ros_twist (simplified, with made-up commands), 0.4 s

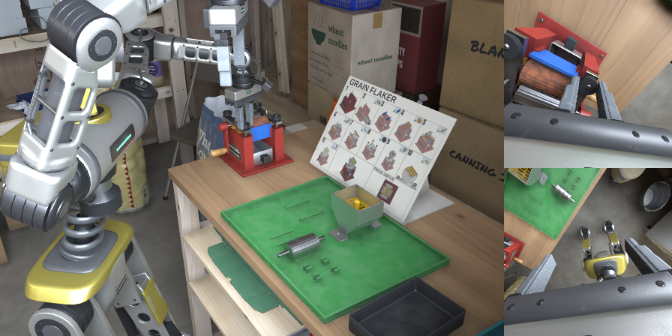R 339 39 506, 0 0 -100, 0 -100 0, 110. L 240 562 161, 0 0 -100, -55 -83 0, 28. Base. Camera 564 -904 817, -18 86 -48, 98 18 -5

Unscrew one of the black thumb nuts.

right_twist: {linear: {x: 0.000, y: 0.000, z: 0.000}, angular: {x: 0.00, y: 0.00, z: 0.00}}
right_gripper: {position: 0.110}
left_twist: {linear: {x: -0.001, y: 0.000, z: 0.000}, angular: {x: 0.00, y: 0.00, z: 2.15}}
left_gripper: {position: 0.000}
cmd_vel: {linear: {x: 0.000, y: 0.000}, angular: {z: 0.000}}
